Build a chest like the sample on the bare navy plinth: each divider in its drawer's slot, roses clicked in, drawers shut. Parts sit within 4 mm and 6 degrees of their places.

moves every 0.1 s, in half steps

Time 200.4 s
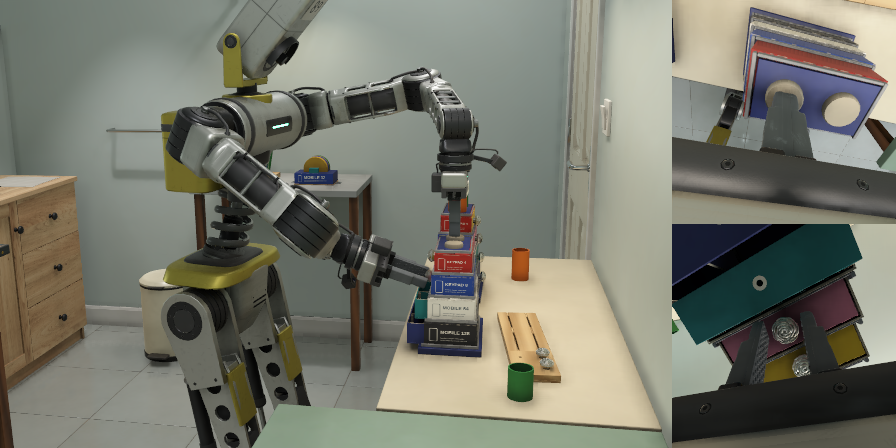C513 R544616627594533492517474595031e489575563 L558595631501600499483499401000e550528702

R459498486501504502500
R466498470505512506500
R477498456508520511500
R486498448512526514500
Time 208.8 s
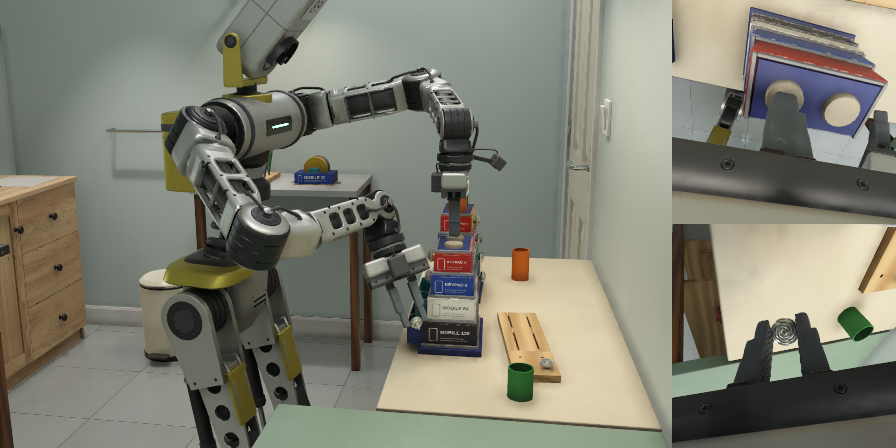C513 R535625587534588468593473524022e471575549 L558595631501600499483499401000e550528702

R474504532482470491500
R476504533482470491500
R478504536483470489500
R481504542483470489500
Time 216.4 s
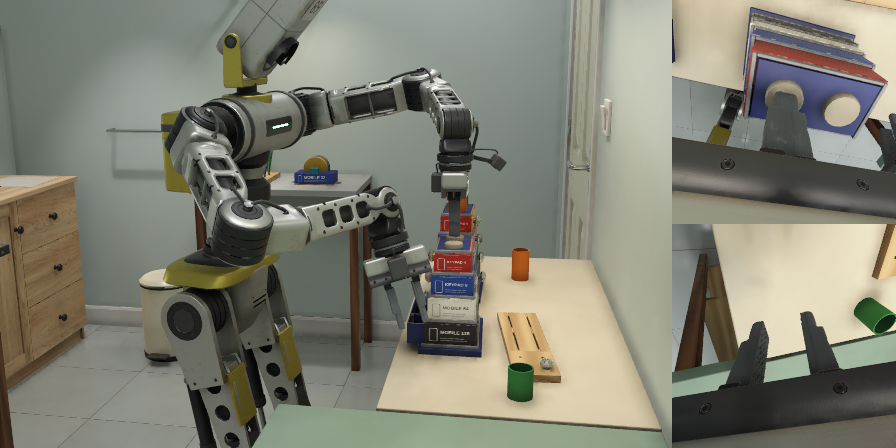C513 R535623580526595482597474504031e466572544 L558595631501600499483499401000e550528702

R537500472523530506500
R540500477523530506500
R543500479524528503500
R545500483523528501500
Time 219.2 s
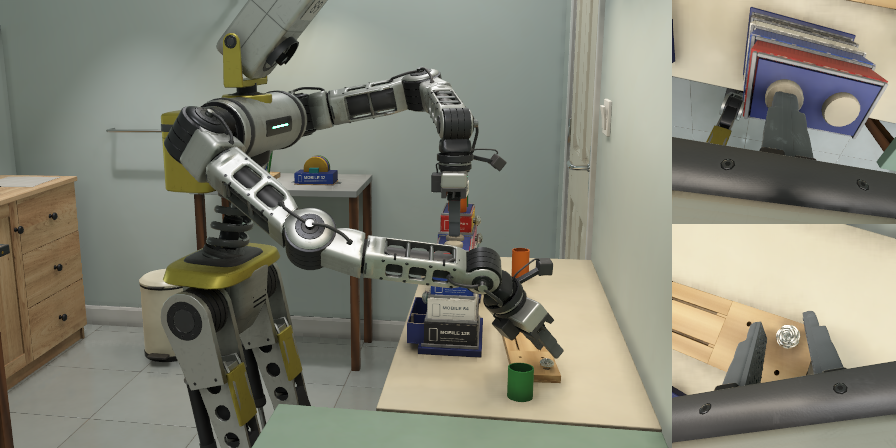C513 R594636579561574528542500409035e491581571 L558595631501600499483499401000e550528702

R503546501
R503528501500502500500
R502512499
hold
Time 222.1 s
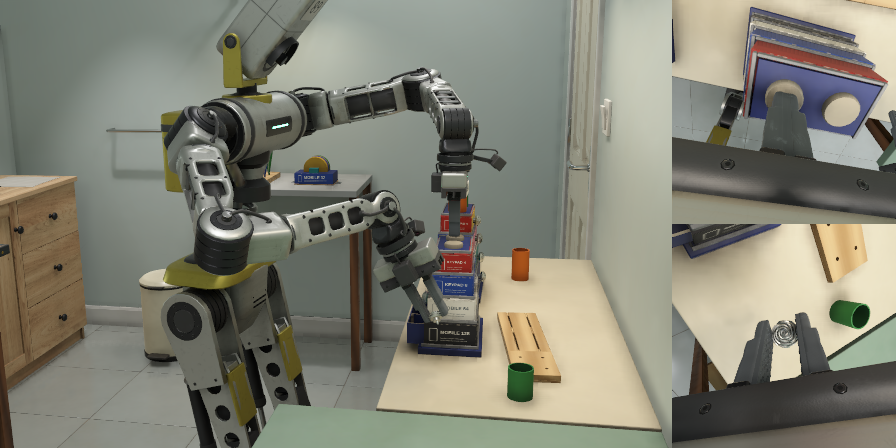C513 R544620583548588498585453476022e458575543 L558595631501600499483499401000e550528702

R467510540479472491500e486500496
R469510541480472488500
R472510542482472487500
R473514543482472487500
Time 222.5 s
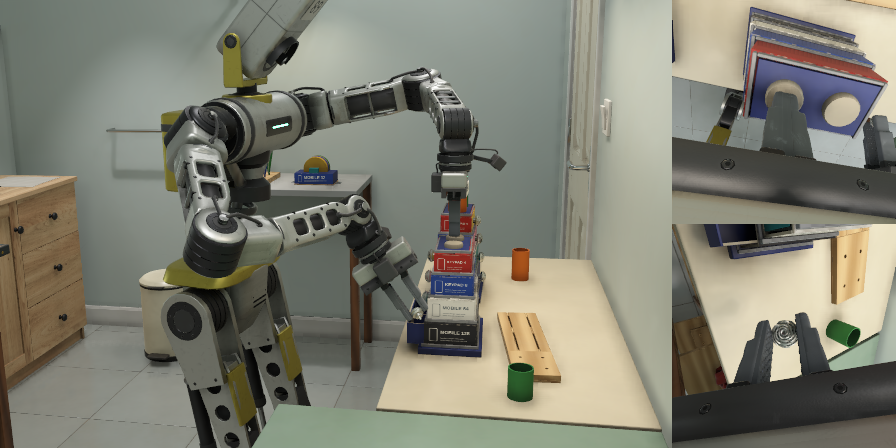C513 R536622592556583496583444502022e455576542 L558595631501600499483499401000e550528702

R474514545483472484500
R478514548484472483500
R478516548485472485500
R479518550485472485500
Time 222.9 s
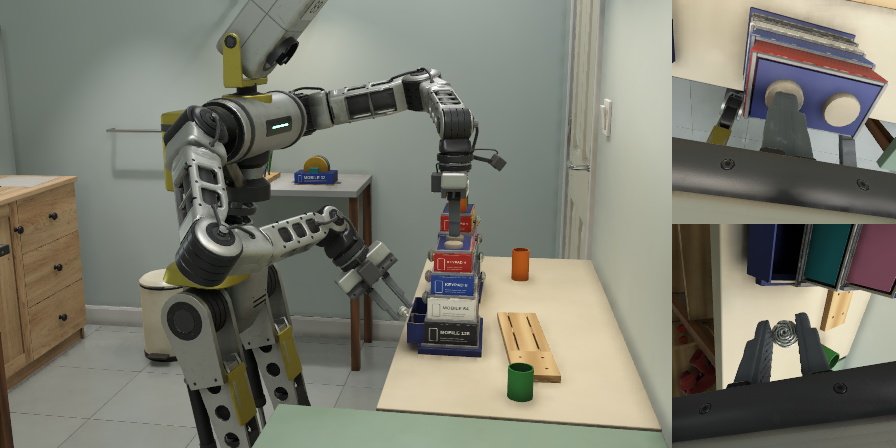C513 R531625602566575499572436527022e452580544 L558595631501600499483499401000e550528702

R481518550486470482500
R482518552488470481500
R482520552488470481500
R485524553489470483500
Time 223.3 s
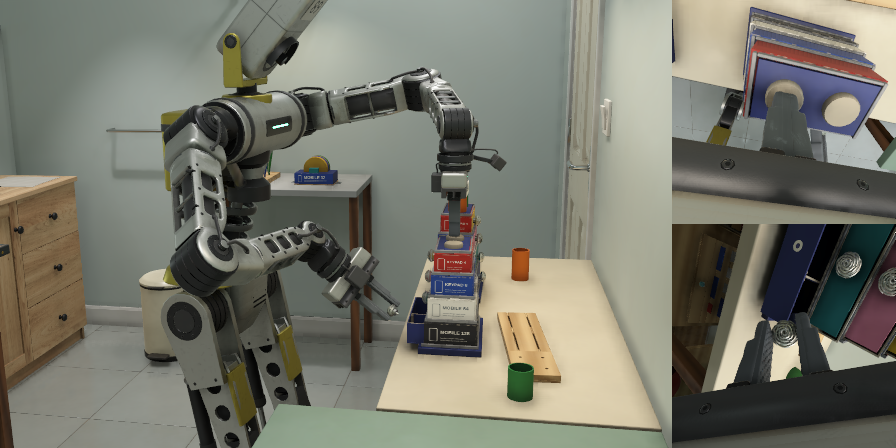C513 R526628614575565508554431548022e450585547 L558595631501600499483499401000e550528702

R487526552491470482500
R489528553492470481500
R495530555492470481500
R507532548492472481500
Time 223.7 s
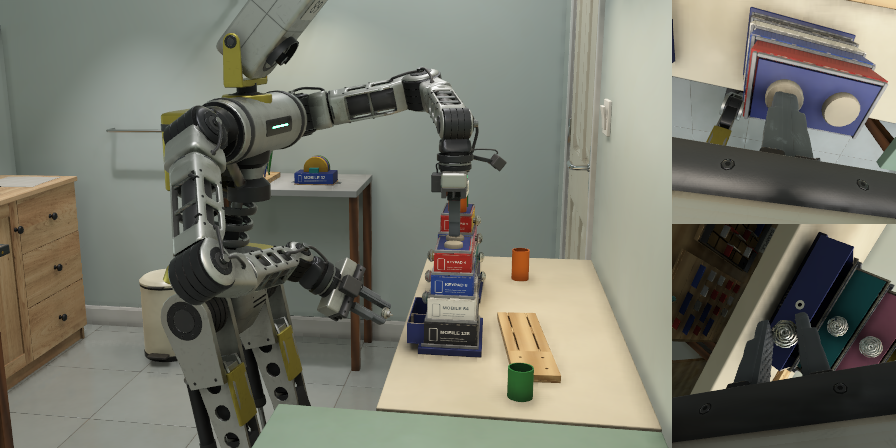C513 R524633624580556520535429561022e448590550 L558595631501600499483499401000e550528702

R519530540493474483500
R528520524496478488500e522502507
R530508509498484492500e522494500
R520504499498492496500
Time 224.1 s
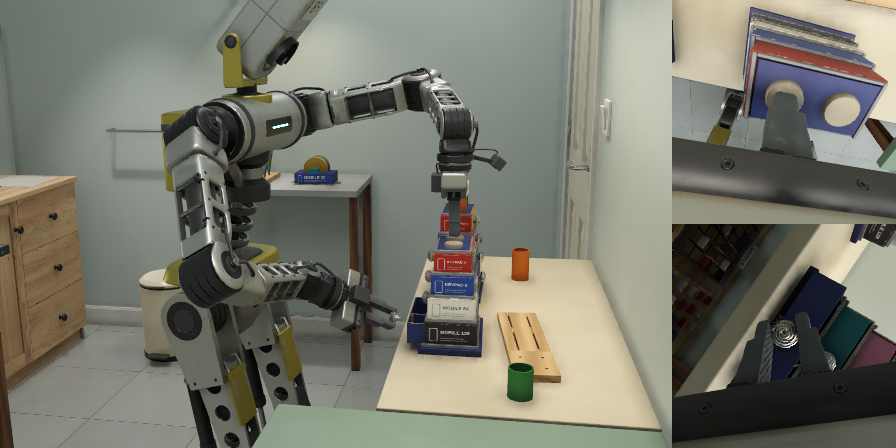C513 R529638631582548533514429569022e452591552 L558595631501600499483499401000e550528702

hold
R502500499500500500500
hold
hold
R506502499
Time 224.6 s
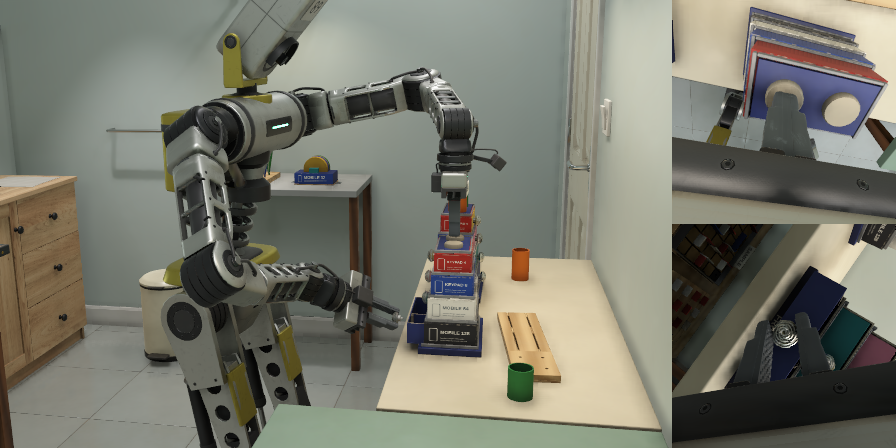C513 R529639631582547534512429570022e452591552 L558595631501600499483499401000e550528702

R512502496
R514500497
R512500498
R512502498
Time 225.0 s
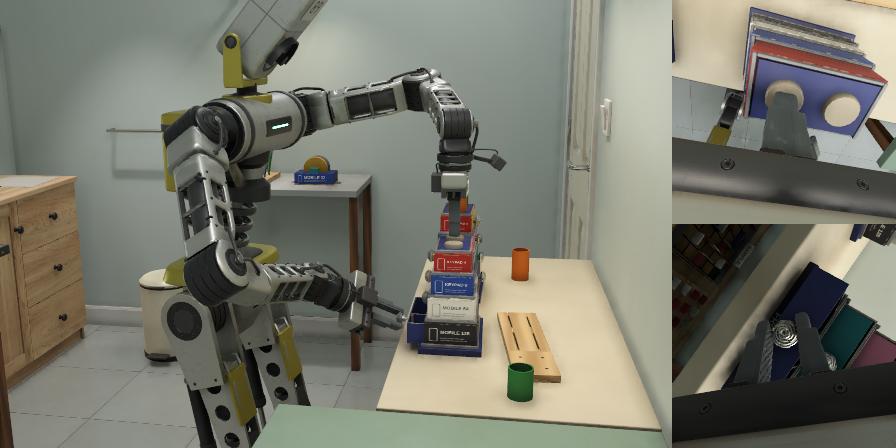C513 R532639631582547533512429570022e454591552 L558595631501600499483499401000e550528702

R512502498
R512500498
R512500498
R512502496
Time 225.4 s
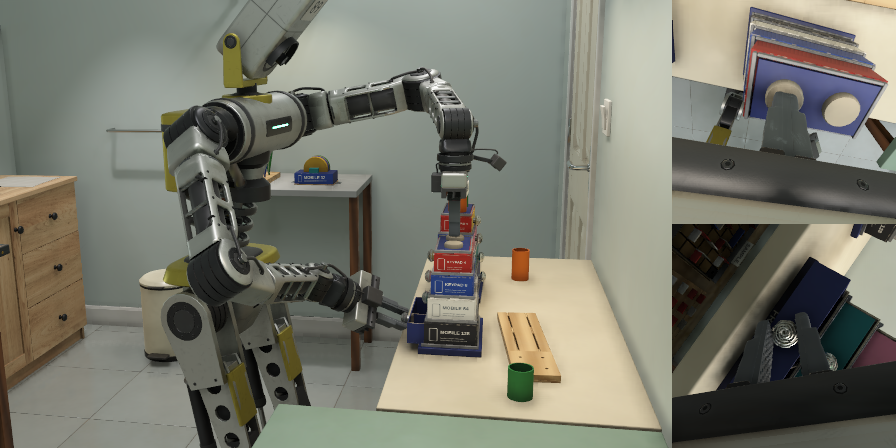C513 R534638630582547534512429569022e455590552 L558595631501600499483499401000e550528702

R512502496
R514502497
R514500497
R512500498
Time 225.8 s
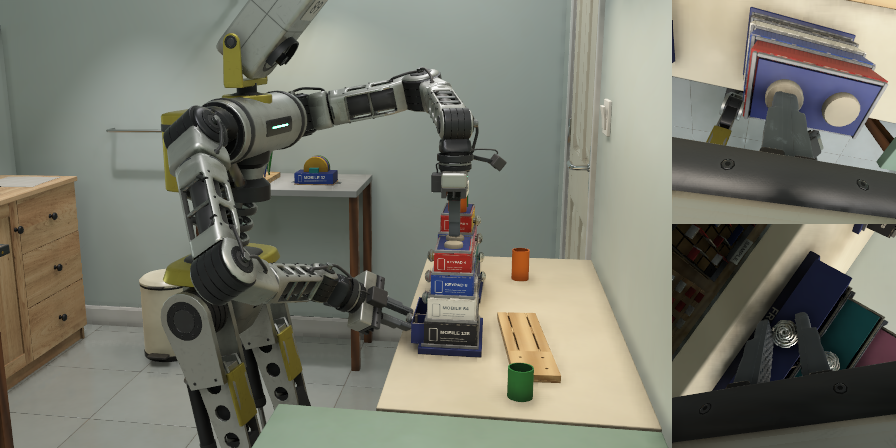C513 R537638630582547534512429569022e456590552 L558595631501600499483499401000e550528702

R512502498
R512502498
R512502498
R512500498
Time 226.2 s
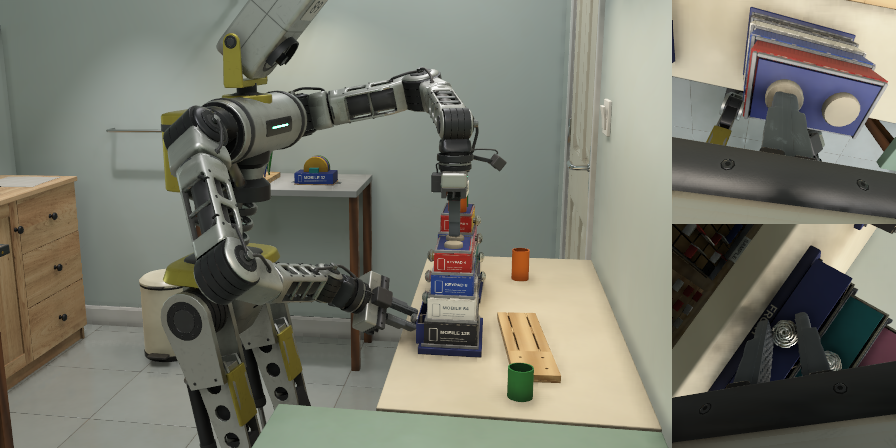C513 R539639630582547534512429570022e458590553 L558595631501600499483499401000e550528702

R512500498
R512502498
R512502496
R513502495
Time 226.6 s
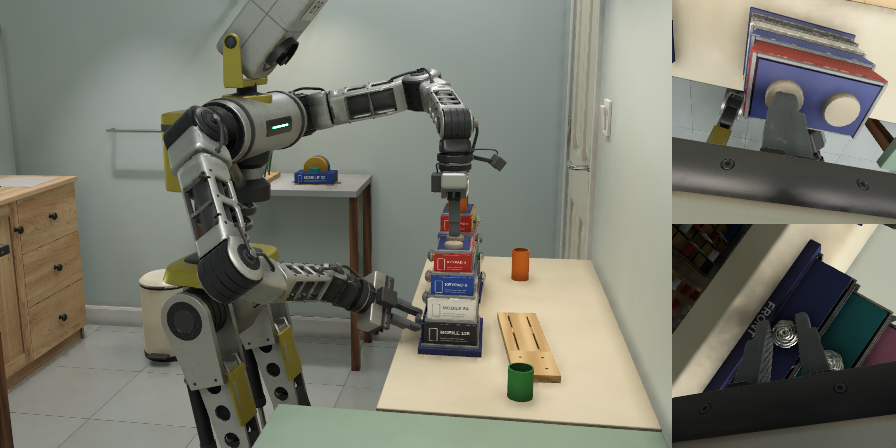C513 R541639629582547534512429569022e459590553 L558595631501600499483499401000e550528702

R512502498
R512502498
R512502498
R514500497
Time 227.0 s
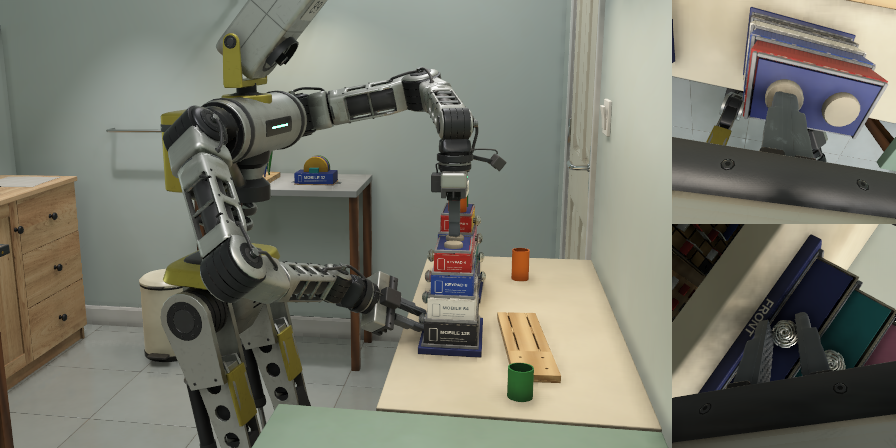C513 R543639629581547534512429569022e460589553 L558595631501600499483499401000e550528702

R516500496
R502502499500500500500
hold
hold
hold
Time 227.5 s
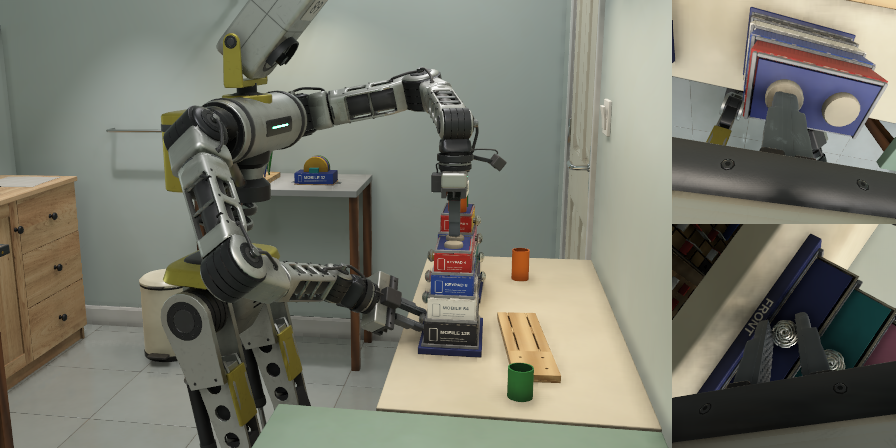C513 R543639629581547534512429569022e460589553 L558595631501600499483499401000e550528702

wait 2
R504502498500502500510 L501514502
R500502500500502500509 L500504500
R481502503 L500494500
R462506500 L500484500
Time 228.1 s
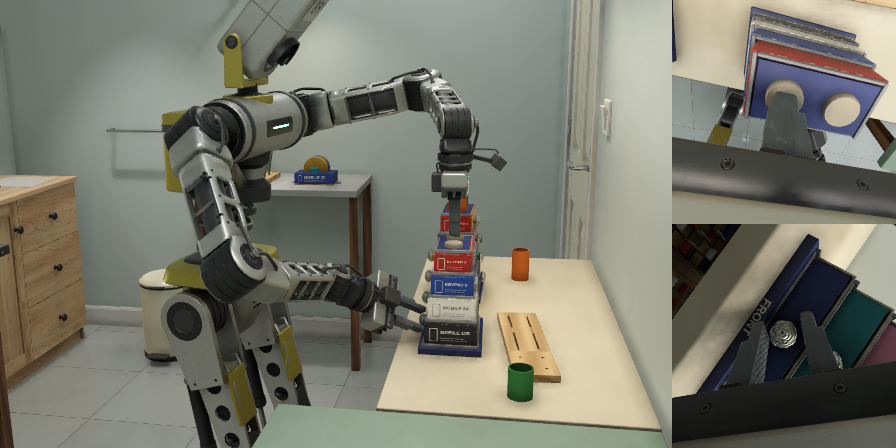C513 R541639629582547533513429569031e459590553 L558595631500600500483500401000e550528702

R453494497497500504500 L500476500
R458486481495502507500 L496472502
R475474452493504513500 L483472507
R491466426490504516500 L466470513
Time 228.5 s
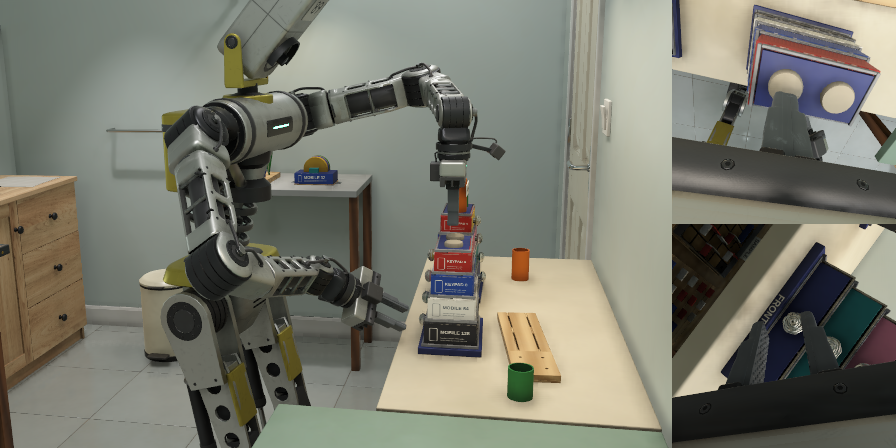C513 R533635624579553530518432571031e455585548 L557589632500600500483500401000e549525703

R505460410488504520500 L448472521
R512458403487504523500 L438480524e495476525
R520460401485504524500 L445488520e495480516
R527464400483506524500 L458494515e497488511
